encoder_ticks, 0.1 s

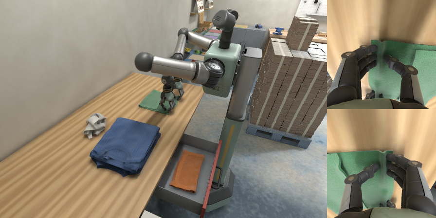R joints 103 18 -115 128 -66 0 15, 347 -66 879, -4 -1 -100, -100 -3 4, 17, tips 0 -15 142, 23 19 145, 0 19 145, -23 19 145. L joints 105 30 -119 134 -66 -2 10, 346 133 879, -5 0 -100, 100 2 -5, 14, tips 0 13 141, 23 -18 145, 0 -18 145, -23 -18 145. Torso joints 726. Base. Camera -59 1190 1635, 32 -77 -55, -92 -40 3
3224,2254,738,3505,1301,2043,2218,17,0,-15,142,23,19,145,0,19,145,-23,19,145,3240,2394,700,3567,1299,2024,2161,14,0,13,141,23,-18,145,0,-18,145,-23,-18,145,726,0,0,2048

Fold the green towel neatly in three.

3224,2255,737,3498,1301,2046,2211,7,0,-10,140,23,15,145,0,15,145,-23,15,145,3243,2391,698,3561,1301,2028,2157,7,0,10,141,23,-14,145,0,-14,145,-23,-14,145,726,0,0,2048
